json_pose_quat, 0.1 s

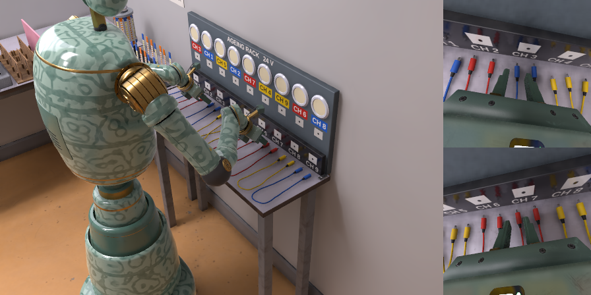R 522 -170 43, 63 4 -78, 6 -100 -1, 27. L 526 201 44, 63 -4 -78, -8 -100 -2, 33. Base. Camera -422 -1339 1149, 44 67 -60, 81 -58 -5
{"right": {"position": [0.522, -0.170, 0.043], "rotation": [0.014, -0.943, -0.026, -0.332], "gripper": 0.027}, "left": {"position": [0.526, 0.201, 0.044], "rotation": [0.006, 0.942, -0.039, 0.333], "gripper": 0.033}, "base": [0.000, 0.000, 0.000]}

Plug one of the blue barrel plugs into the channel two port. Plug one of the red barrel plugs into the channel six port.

{"right": {"position": [0.522, -0.171, 0.042], "rotation": [0.015, -0.943, -0.028, -0.332]}, "left": {"position": [0.526, 0.201, 0.043], "rotation": [0.006, 0.941, -0.039, 0.337]}}
